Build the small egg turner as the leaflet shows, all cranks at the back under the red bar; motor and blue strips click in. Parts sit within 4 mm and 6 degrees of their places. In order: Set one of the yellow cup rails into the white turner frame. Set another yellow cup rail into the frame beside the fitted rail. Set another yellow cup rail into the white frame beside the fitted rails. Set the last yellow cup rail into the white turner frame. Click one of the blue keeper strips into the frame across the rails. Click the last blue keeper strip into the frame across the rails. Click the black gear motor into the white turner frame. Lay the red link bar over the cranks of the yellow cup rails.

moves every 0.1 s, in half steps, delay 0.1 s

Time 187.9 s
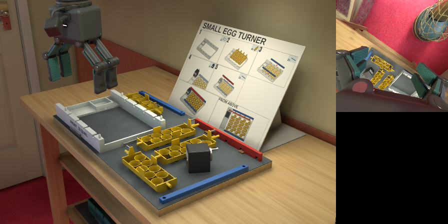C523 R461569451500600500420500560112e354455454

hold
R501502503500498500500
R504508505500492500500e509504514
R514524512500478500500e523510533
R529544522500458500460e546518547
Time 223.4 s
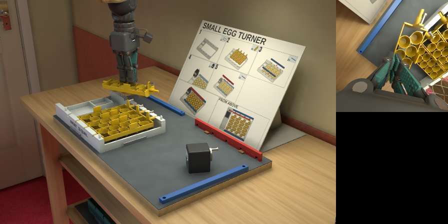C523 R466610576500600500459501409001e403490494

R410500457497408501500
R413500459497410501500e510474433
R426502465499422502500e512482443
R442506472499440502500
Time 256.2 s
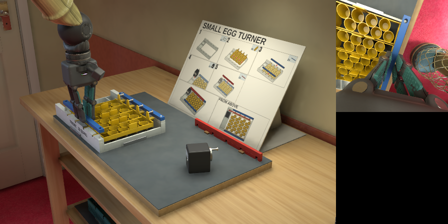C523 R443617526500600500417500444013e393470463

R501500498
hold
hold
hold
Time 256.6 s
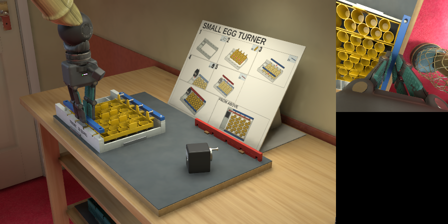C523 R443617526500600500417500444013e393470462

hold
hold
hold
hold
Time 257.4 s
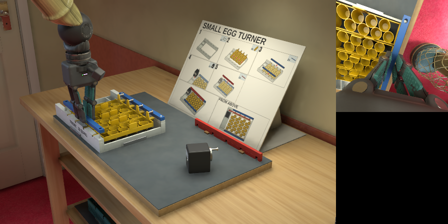C523 R443617526500600500417500444013e393470462

hold
hold
hold
hold
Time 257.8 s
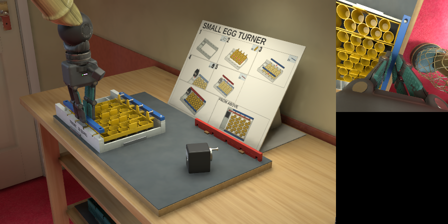C523 R443617526500600500417500444013e393470462

hold
hold
hold
hold
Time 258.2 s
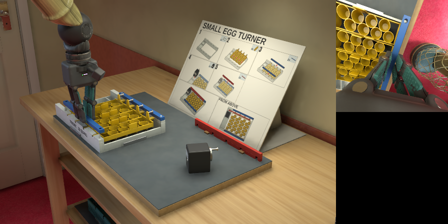C523 R443617526500600500417500444013e393470462

hold
hold
hold
R498500499
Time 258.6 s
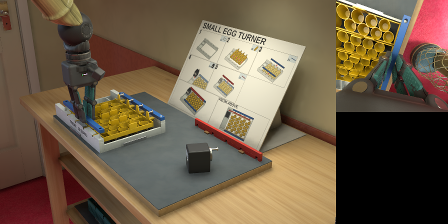C523 R443617526500600500417500444013e393470462

R495502497
R493504496
R495506497
R496508498
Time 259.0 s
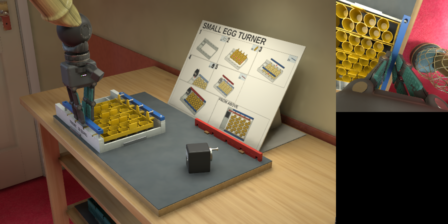C523 R442618525500600500417500444013e392470462

R498510499
R500512500
R500512500
R500510500
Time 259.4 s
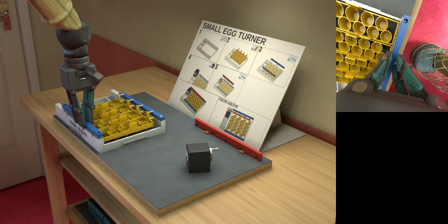C523 R442620525500600500417500444013e393471463

R497510501
R497512501
R498516499
R500522500
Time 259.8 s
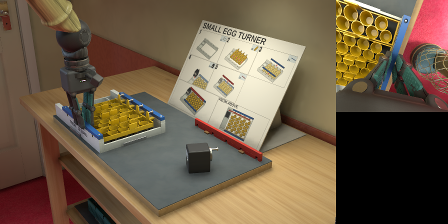C523 R442621525500600500417500444013e394471465

R500526500
R502502501500500500500
R500502500
hold
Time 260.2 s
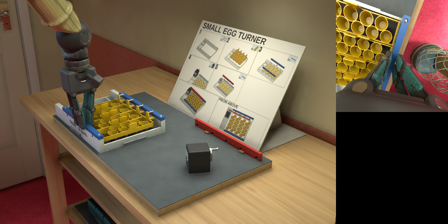C523 R442622525500600500417500444013e394471464

hold
hold
hold
R497500501
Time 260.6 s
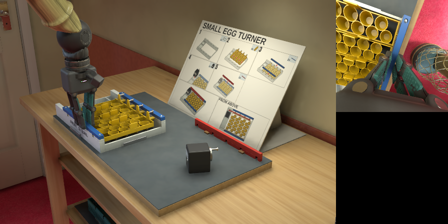C523 R443622525500600500417500444013e394471464

R496498500499500502500
R496494500
hold
hold
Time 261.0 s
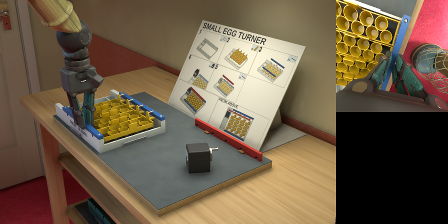C523 R442621525500600500417500444013e394471464

hold
R498500499
R498502499500500500510
R498502499500500500506
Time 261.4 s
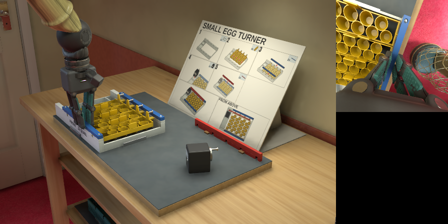C523 R442621525500600500417500444013e394471464

R500500500
hold
hold
hold
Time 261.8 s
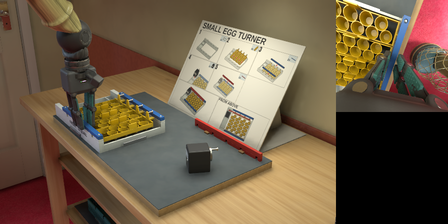C523 R442622525500600500417500444019e394471464

hold
hold
hold
hold
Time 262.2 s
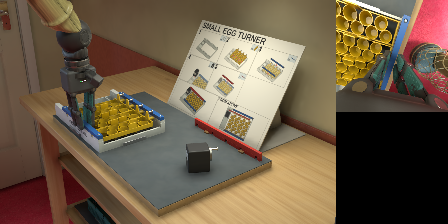C523 R442622525500600500417500444019e394471464

hold
hold
hold
hold
